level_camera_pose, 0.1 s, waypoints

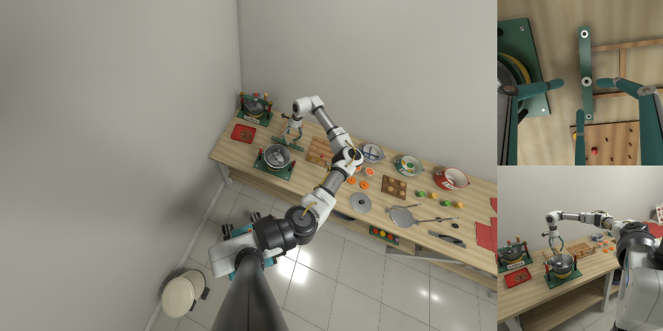R 273 969 634, -1 100 -1, 87 1 49, 64, tips 0 -38 200, 33 19 200, -33 19 199. Camera 1892, 0 92 40, 100 0 0
R568742408499600499587501549064t500500500i500500500m500500500

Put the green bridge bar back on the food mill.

R571752413500600500545501589064
